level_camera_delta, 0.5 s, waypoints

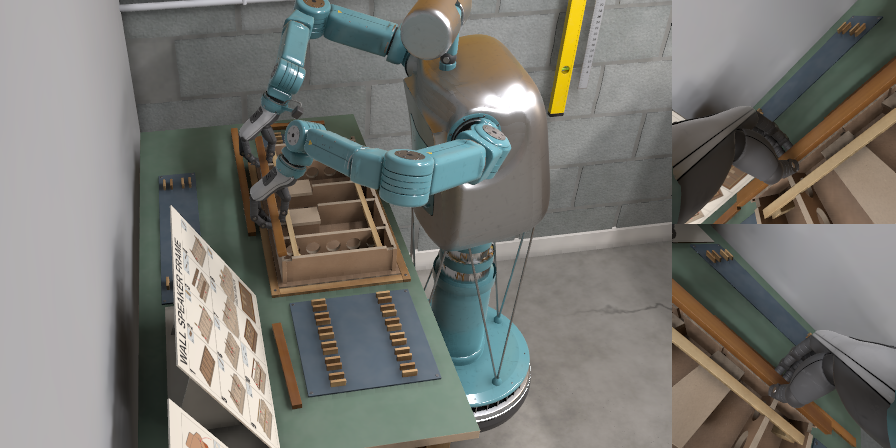R -174 1102 1693, 16 99 2, -97 16 -20, 14, tips 15 32 124, 21 60 126, 4 60 125. L -129 1099 1449, 16 99 2, 97 -16 19, 13, tips 15 -33 124, 21 -61 125, 4 -61 125. Base. Camera 1197, 0 61 79, 100 -1 0

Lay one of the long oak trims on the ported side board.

R504510499500499505486t501518494i499488496m500494497 L505510498499499504487t503476491i499513495m500510496 B500500500
